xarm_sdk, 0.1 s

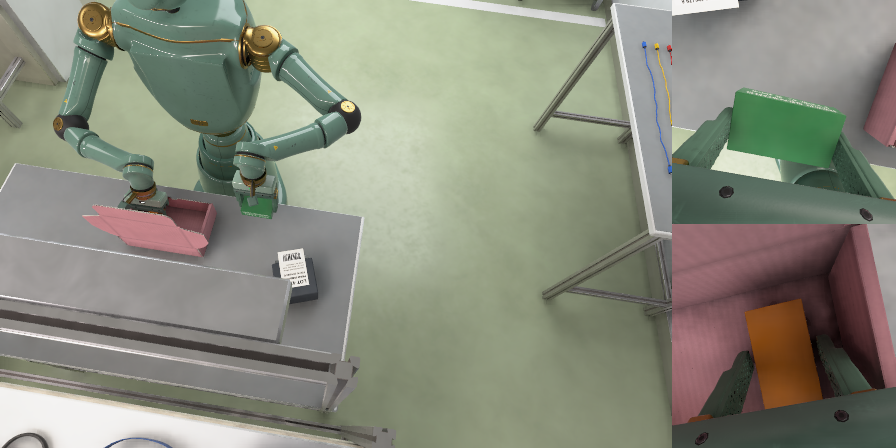R 525 -49 25, 40 1 -92, 1 -100 -1, 62. L 463 289 150, 14 0 -99, 0 -100 0, 89. Base. Camera 1007 561 1272, -42 -3 -91, -16 99 4
right.set_servo_cartesian([525.5, -49.2, 24.8, -179.3, -23.7, 0.2])
right.set_gripper_position(482)
left.set_servo_cartesian([462.7, 289.1, 149.6, -179.8, -8.3, -0.2])
left.set_gripper_position(689)
base.move(0.0, 0.0, 0.0)

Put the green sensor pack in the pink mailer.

right.set_servo_cartesian([521.0, -49.9, 51.3, -179.2, -23.7, 0.2])
left.set_servo_cartesian([468.6, 231.3, 142.1, -179.8, -8.4, -0.2])
left.set_gripper_position(603)
base.move(0.0, -0.1, 0.0)
